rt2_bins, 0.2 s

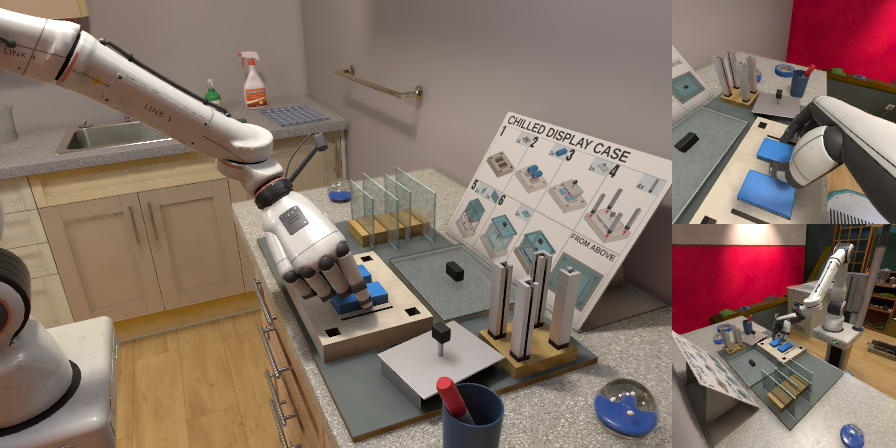R 591 -76 978, 45 -1 -89, -4 -100 0, 23, tips 22 36 177, 22 97 178, 9 64 89, -15 61 80, -31 59 72. Base. Camera 333 -742 1430, 29 86 -42, 94 -35 -6

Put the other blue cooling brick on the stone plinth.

0 127 128 132 128 128 128 210 128 127 128 128 129 128 128 128 128 128 128 128 128 128 128 128 128 128
